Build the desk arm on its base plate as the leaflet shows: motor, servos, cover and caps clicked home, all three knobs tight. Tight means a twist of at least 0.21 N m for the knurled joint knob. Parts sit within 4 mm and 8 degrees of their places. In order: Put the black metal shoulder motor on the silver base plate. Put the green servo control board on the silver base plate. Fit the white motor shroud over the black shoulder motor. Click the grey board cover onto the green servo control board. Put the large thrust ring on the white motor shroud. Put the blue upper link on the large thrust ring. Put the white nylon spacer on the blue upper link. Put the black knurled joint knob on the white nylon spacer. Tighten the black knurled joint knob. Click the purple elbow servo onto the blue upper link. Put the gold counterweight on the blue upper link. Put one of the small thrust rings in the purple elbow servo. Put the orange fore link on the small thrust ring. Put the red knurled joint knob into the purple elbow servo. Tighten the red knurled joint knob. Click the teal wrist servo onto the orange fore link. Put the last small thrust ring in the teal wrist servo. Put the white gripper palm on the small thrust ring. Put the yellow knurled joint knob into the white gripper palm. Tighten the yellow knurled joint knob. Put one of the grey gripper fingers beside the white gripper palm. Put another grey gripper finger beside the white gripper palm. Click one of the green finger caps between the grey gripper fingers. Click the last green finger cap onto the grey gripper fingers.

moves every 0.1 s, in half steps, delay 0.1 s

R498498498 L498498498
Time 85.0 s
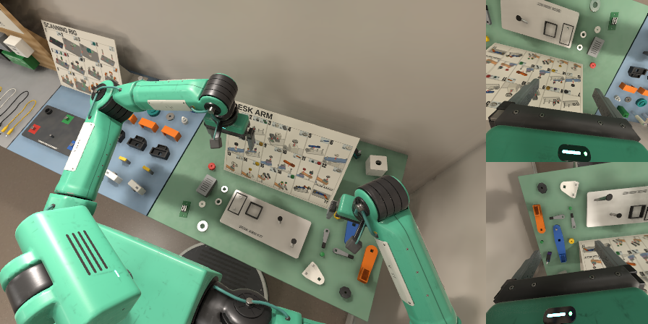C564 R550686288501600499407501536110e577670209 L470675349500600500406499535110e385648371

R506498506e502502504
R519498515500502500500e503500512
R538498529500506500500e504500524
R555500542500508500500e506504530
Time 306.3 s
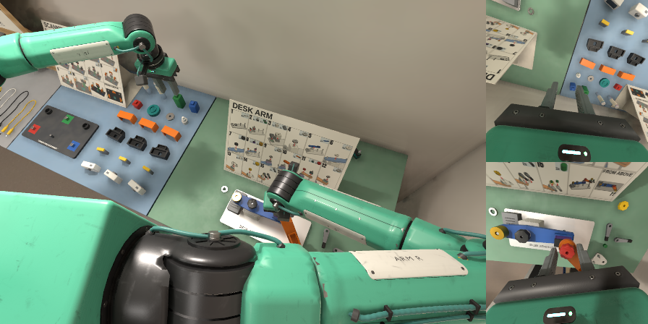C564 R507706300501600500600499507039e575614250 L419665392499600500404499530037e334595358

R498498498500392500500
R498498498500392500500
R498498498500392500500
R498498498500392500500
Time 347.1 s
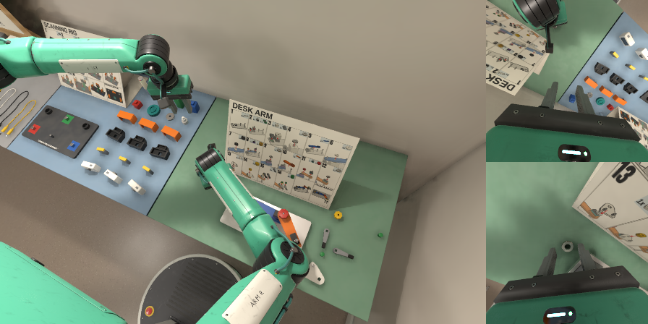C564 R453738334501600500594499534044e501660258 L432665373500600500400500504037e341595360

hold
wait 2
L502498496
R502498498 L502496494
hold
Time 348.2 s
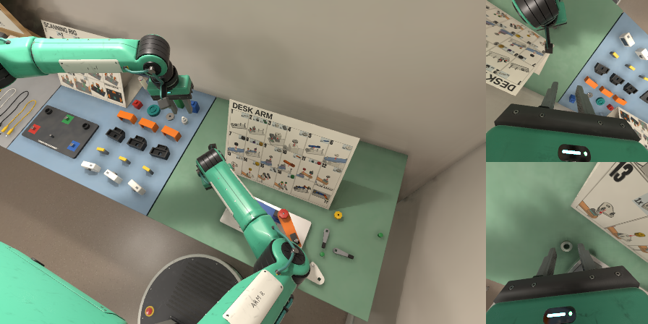C564 R453739334501600500594499534044e501660258 L432665372500600500400500504037e341595360

R500526494
R500518498
R500510498
hold
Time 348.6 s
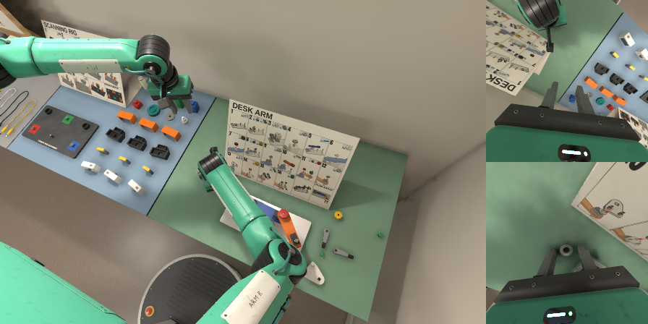C564 R453743334501600500594499534044e499661258 L432665372500600500400500504037e341595360

hold
R500500498500500500460
R500500498500500500460
R500500498500500500460
R500500498502500500475
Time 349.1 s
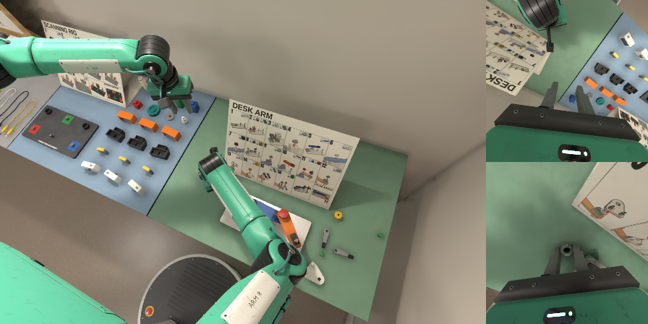C564 R453743334501600500594499534025e499661258 L432665372500600500400500504037e341595360

hold
R500500498500500500500
hold
hold
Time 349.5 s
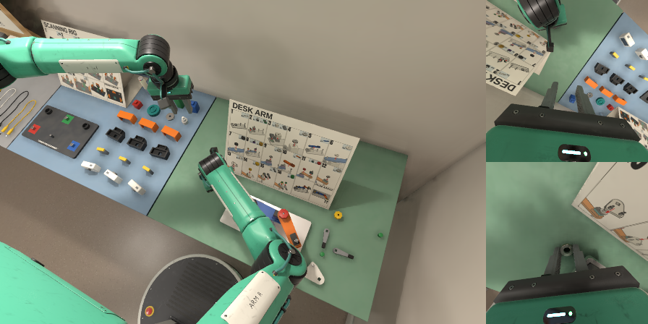C564 R453743334501600500594499534025e499661258 L432665372500600500400500504037e341595360

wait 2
R502486496
R504472494
R509448489
R519432483
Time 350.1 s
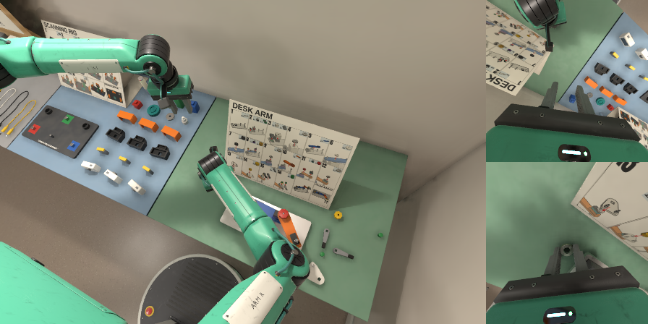C564 R454738333501600500594499534025e503660257 L432665373500600500400500504037e341595360

R526416474
R534408467
R539408463e556476472
R545416457e556476466
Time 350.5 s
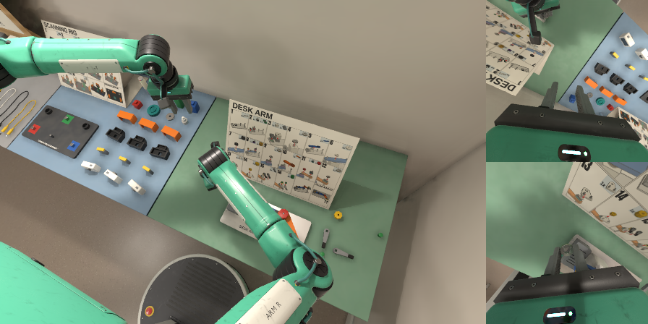C564 R461720327501600501594499534025e515655251 L432665372500600500400500504037e341595360

R554428448e559474456
R562440441 L500498498
R569452433
R575460428498498500500
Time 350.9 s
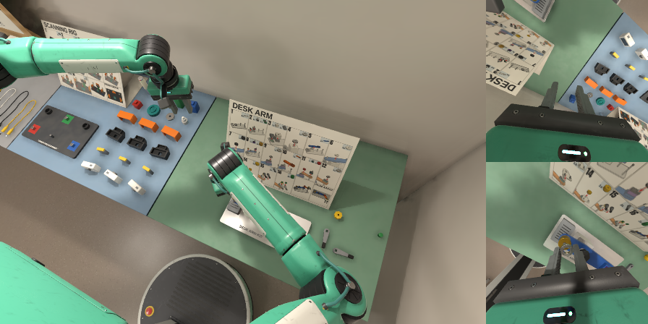C564 R473707316501600501594499534025e528649240 L432665372500600500400500504037e341595360

R577464428
R577464426
R577464426
R577462428
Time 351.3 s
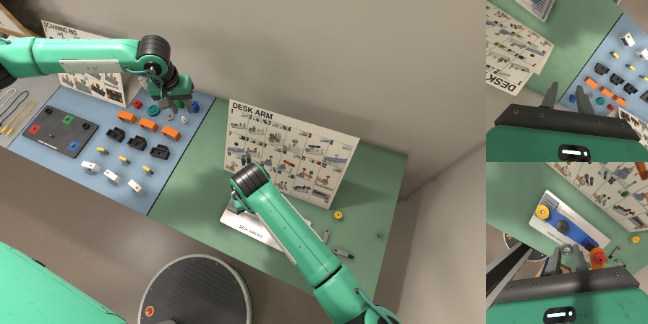C564 R490699301501600500594499534025e540639222 L432665372500600500400500504037e341595360

R575464428
R573466429
R571474431
R564482439
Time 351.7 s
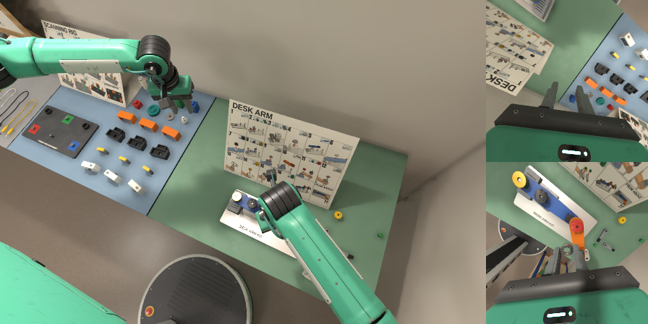C564 R506693286501600500594499535025e548627204 L432665372500600500400500504037e341595360

R551492450
R534498465
R517500483
hold
